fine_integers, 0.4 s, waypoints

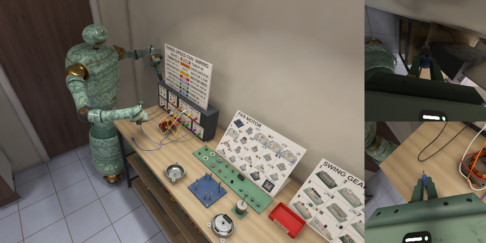R 501 -220 101, -27 58 -77, 91 41 -1, 11. L 396 345 199, 44 -31 -84, 70 -46 54, 24. Base. Camera 1081 -1178 932, -23 77 -60, 95 31 4
50064,-21993,10116,-13648,-21054,-4839,1073,39565,34486,19937,23040,12330,3471,2406,0,0,0

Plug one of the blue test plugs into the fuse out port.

47955,-10746,10101,-18374,-17976,-6570,0,39565,34480,19959,23030,12325,3483,1400,6,-8,-5
